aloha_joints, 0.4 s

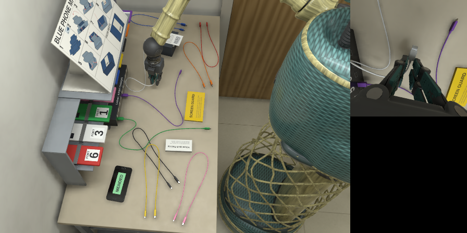R joints 111 6 33 95 117 39 -34, 735 -1 67, 1 -2 -100, -99 -14 0, 15. Torso joints 813. Base. Camera 181 882 1396, 24 -47 -85, -89 -45 0
[1.937, 0.101, 0.571, 1.652, 2.046, 0.672, -0.590, 0.13, 0.813, 0.000, 0.000, 0.000]

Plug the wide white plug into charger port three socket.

[1.907, 0.078, 0.648, 1.662, 1.954, 0.711, -0.991, 0.07, 0.813, 0.000, 0.000, 0.000]
